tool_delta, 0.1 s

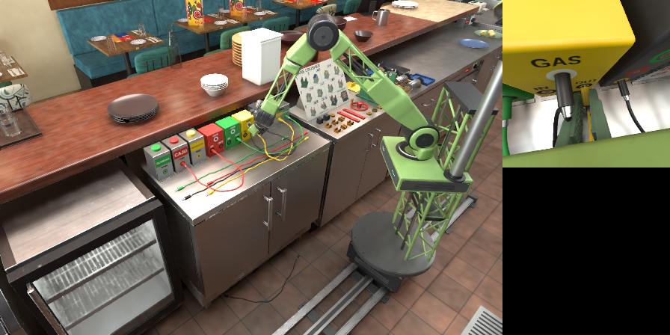R 10 1006 1604, -20 77 61, 72 -30 62, 12. Base. Camera 1913, -1 61 79, 100 1 0

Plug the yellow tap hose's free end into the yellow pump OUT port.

R501501502500497501488 B500500501
